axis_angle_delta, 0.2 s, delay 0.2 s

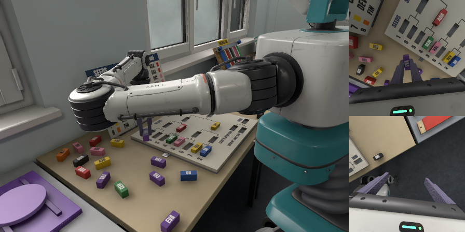R 340 -419 175, 0 0 -100, -19 -98 0, 128. L 429 336 91, -1 0 -100, -41 -91 0, 20. Base. Camera -248 570 488, 80 -42 -43, -48 -88 -4

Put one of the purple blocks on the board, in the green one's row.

right position: 0.0 0.0 0.0; rotation: 0.98 0.02 -0.18 0.1
left position: 9.2 -4.8 -0.8; rotation: 0.00 -0.01 -1.00 33.4; gripper: 0.0
base: 0.0 0.0 0.0
